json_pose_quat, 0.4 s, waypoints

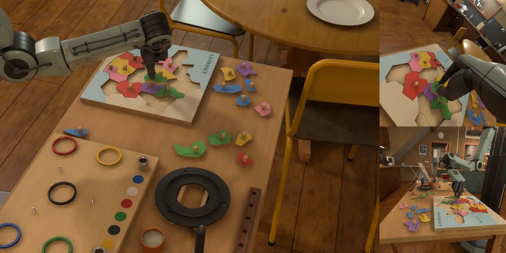R 528 280 74, 3 3 -100, -11 99 2, 0, tips 19 42 148, 22 68 150, 8 54 76, -14 51 68. Base. Camera 690 -954 1019, -2 73 -68, 100 7 4
{"arm": {"position": [0.528, 0.280, 0.074], "rotation": [0.014, -0.055, 0.998, 0.013], "gripper": 0.000, "thumb": [0.019, 0.042, 0.148], "index": [0.022, 0.068, 0.150], "middle": [0.008, 0.054, 0.076], "ring": [-0.014, 0.051, 0.068]}, "base": [0.000, 0.000, 0.000]}

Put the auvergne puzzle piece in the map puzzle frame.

{"arm": {"position": [0.472, 0.310, 0.062], "rotation": [0.005, -0.211, 0.977, 0.015], "thumb": [0.020, 0.052, 0.145], "index": [0.023, 0.059, 0.147], "middle": [0.008, 0.053, 0.077], "ring": [-0.014, 0.051, 0.067]}}
